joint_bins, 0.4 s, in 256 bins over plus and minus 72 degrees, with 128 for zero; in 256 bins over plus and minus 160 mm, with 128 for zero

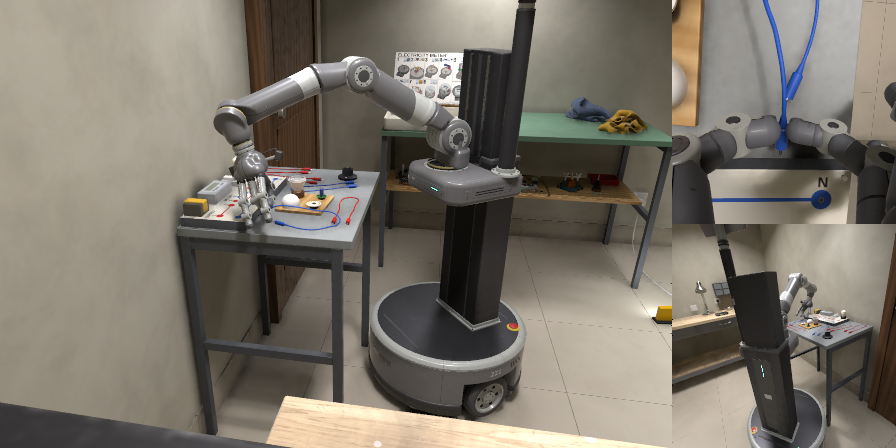R joints 5 52 3 58 -21 104 -93, 698 19 845, -26 25 -93, 59 81 6, 4, tips 0 -15 158, 30 94 176, 0 12 160, -30 94 176. Torso joints 607. Base. Camera 1102 1380 1396, -38 -84 -39, -91 42 -1

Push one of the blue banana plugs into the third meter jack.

128 129 128 125 127 128 128 0 128 128 128 128 128 128 128 128 128 128 128 128 128 128 128 128
